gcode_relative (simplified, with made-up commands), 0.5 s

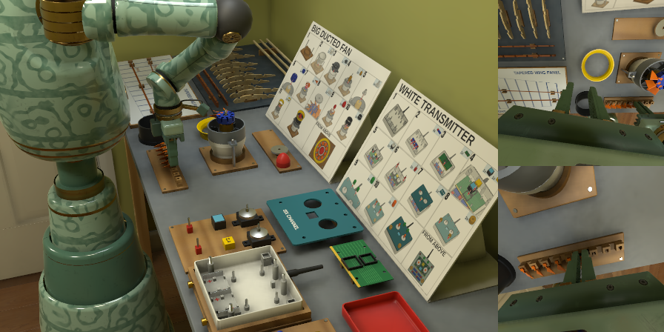R 233 -90 40, -1 -1 -100, 0 -100 1, 5. L 392 150 195, 0 -1 -100, -24 -97 1, 28. Base. Camera 1 -1579 859, 24 84 -49, 95 -29 -3

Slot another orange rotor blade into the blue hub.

T1 G91 G1 X10.4 Y2.7 Z40.9 A0.3 B-0.2 C0.6 S5.9
